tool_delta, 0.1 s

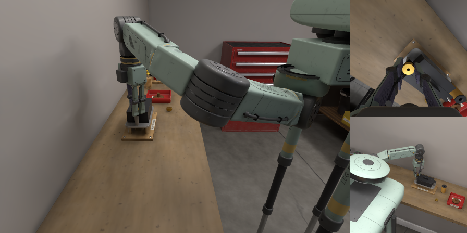R -133 288 622, 0 100 0, -67 0 74, 24. Base. Camera 406, 0 46 89, 100 -1 0

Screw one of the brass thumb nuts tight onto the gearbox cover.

R499499500500500558493 B500500500
